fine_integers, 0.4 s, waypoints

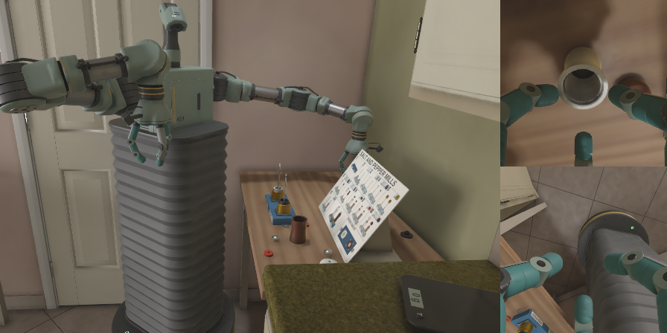R 300 -328 325, 0 0 -100, -95 31 0, 43, tips 0 -30 147, 26 14 146, -26 15 146. L 558 522 109, -1 -1 -100, 82 -58 -1, 51, tips 0 34 147, 29 -17 147, -29 -17 147. Base. Camera 975 -903 605, -52 79 -33, 82 56 4
29957,-32778,32477,18396,-25445,25,4338,0,-2990,14670,2556,1448,14646,-2584,1483,14641,55762,52194,10889,-27906,-14422,206,5127,0,3353,14653,2892,-1671,14681,-2938,-1705,14654,0,0,0

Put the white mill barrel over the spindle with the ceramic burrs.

29888,-32870,32470,18398,-25447,25,4348,0,-2950,14632,2639,1475,14614,-2644,1472,14611,56620,52862,10255,-27887,-14398,82,5133,0,3362,14651,2955,-1643,14713,-3005,-1614,14678,18,-24,0
